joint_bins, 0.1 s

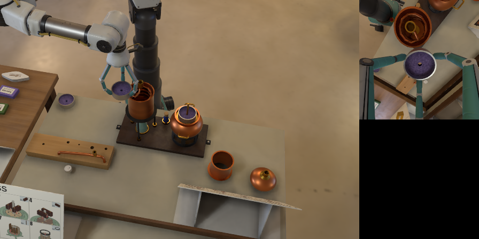R joints 88 59 -93 118 -93 87 -101, 399 -200 351, -1 0 -100, 94 -34 -1, 71, tips 0 -40 199, 37 22 200, -37 22 199. Torso joints 485. Base. Camera 1334 -332 1365, -57 23 -79, 31 95 6

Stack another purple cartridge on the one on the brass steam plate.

131 115 129 121 131 130 133 82 128 128 128 128 128 128 128 128 128 128 128 128 128
